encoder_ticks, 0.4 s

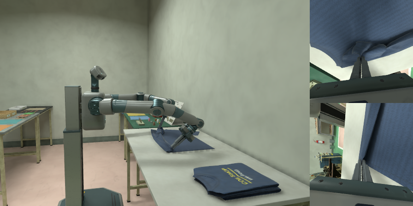R joints 94 20 -146 37 -38 114 -88, 606 -375 39, -76 0 -65, 65 0 -76, 4. L joints 93 16 -99 65 107 -104 28, 648 132 73, -37 14 -92, -35 -94 0, 4. Torso joints 613. Base. Camera 96 -1785 520, 25 96 -11, 97 -25 1
3123,2272,384,2464,1619,3344,1051,4,3111,2230,917,2788,3268,866,2372,4,613,0,0,2048

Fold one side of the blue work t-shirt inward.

3122,2271,384,2462,1619,3346,1050,0,3078,2176,905,2662,3237,856,2268,6,613,0,0,2048
